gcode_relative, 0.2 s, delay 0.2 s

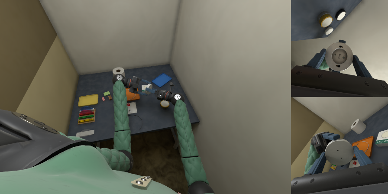R 702 281 210, 9 99 -8, 74 -12 -66, 77. L 700 299 211, 36 -87 -34, 67 -1 74, 77. Camera 131 37 870, 57 28 -77, 44 -90 0

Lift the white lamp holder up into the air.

T1 G91 G1 X0.0 Y0.0 Z0.0 A0.0 B0.0 C0.0 S63.0
T2 G91 G1 X-0.3 Y-0.4 Z0.1 A0.1 B0.1 C-0.1 S95.9
